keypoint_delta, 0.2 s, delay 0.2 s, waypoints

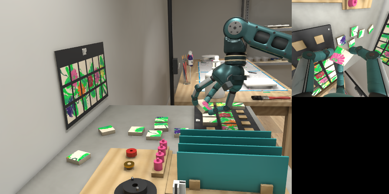R 176 251 760, -51 81 28, -51 -55 66, 49, tips 0 -29 151, 30 18 152, -31 18 152. Base. Camera 366, -1 27 96, 100 5 0

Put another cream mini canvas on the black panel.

R483511535537508462598565477t500505498i482494494m518494495 B500500500
